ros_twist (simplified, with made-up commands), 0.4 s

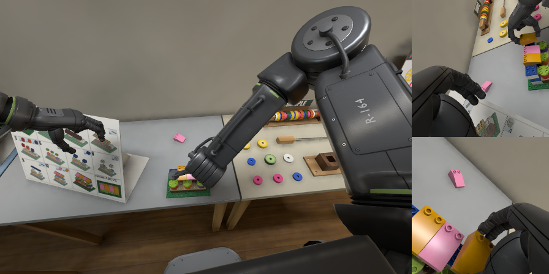R 395 -43 107, 0 0 -100, 99 -13 0, 44, tips 13 10 104, 20 66 105, 5 66 105, -8 36 49, -18 35 44. L 424 238 268, 0 0 -100, -50 87 0, 54, tips 12 -6 104, 20 -73 105, 6 -73 105, -8 -34 55, -18 -33 50. Base. Head -10 50. Camera 129 -12 588, 63 -11 -77, -17 -98 0

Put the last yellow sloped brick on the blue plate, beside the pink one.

right_twist: {linear: {x: 0.000, y: 0.005, z: -0.034}, angular: {x: 0.00, y: 0.00, z: 0.00}}
right_gripper: {position: 0.029}
right_thumb: {thumb_x: 0.000, thumb_y: 0.000, thumb_z: 0.000}
right_index: {index_x: 0.000, index_y: 0.000, index_z: 0.000}
right_middle: {middle_x: 0.000, middle_y: 0.000, middle_z: 0.000}
right_ring: {ring_x: 0.000, ring_y: 0.000, ring_z: 0.000}
right_little: {little_x: 0.000, little_y: 0.000, little_z: 0.000}
left_twist: {linear: {x: 0.000, y: 0.000, z: 0.000}, angular: {x: 0.00, y: 0.00, z: 0.00}}
left_gripper: {position: 0.054}
left_thumb: {thumb_x: 0.000, thumb_y: 0.000, thumb_z: 0.000}
left_index: {index_x: 0.000, index_y: 0.000, index_z: 0.000}
left_middle: {middle_x: 0.000, middle_y: 0.000, middle_z: 0.000}
left_ring: {ring_x: 0.000, ring_y: 0.000, ring_z: 0.000}
left_little: {little_x: 0.000, little_y: 0.000, little_z: 0.000}
cmd_vel: {linear: {x: 0.000, y: 0.000}, angular: {z: 0.000}}
head: {pan: 0.00, tilt: 0.00}
